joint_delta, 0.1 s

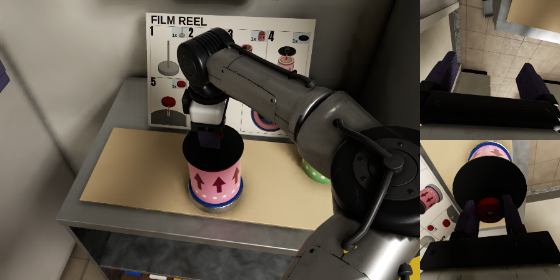R joints 106 37 -108 86 104 -83 -41, 592 -223 1113, 0 0 -100, -100 5 0, 39. L joints 117 35 -100 91 113 -96 56, 536 172 1256, 0 0 -100, 0 -100 0, 94. Torso joints 381. Base. Camera 148 -312 1607, 64 14 -75, 15 -99 -5

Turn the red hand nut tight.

R509496484500509510813490 L501500500499500499499500 B500500500
